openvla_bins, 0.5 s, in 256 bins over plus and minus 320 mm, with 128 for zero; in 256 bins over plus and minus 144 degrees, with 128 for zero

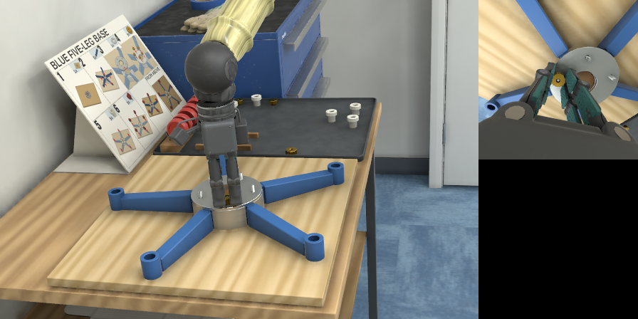R -23 58 1241, 10 91 41, -6 -41 91, 22. Base. Camera 657, -10 -90 -42

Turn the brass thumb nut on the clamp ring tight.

128 128 128 134 173 149 1 128 128 128
